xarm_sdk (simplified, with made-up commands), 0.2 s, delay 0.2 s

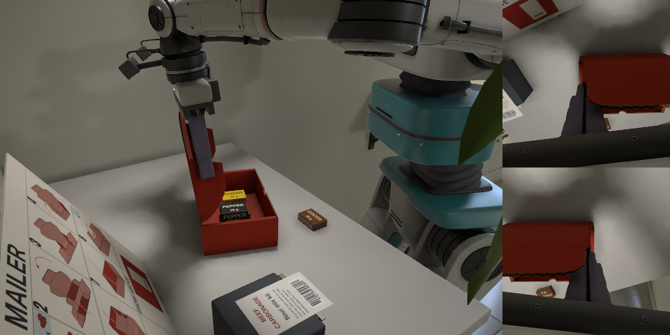R 541 -51 980, -11 0 -99, -5 -100 1, 2. L 525 144 982, -10 -2 -99, 22 -98 -1, 2. Base. Camera 488 718 1256, -7 -90 -43, -100 9 -2
right.set_servo_cartesian([541.5, -51.1, 979.8, 179.4, 6.3, -3.2])
right.set_gripper_position(11)
left.set_servo_cartesian([524.8, 143.7, 981.9, -179.6, 6.1, 12.8])
left.set_gripper_position(11)
base.move(0.0, 0.0, 0.0)

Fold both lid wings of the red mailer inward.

right.set_servo_cartesian([516.1, -52.6, 968.6, 181.4, -8.1, -4.5])
right.set_gripper_position(0)
left.set_servo_cartesian([499.2, 141.3, 969.2, -181.0, -8.0, 14.2])
left.set_gripper_position(0)
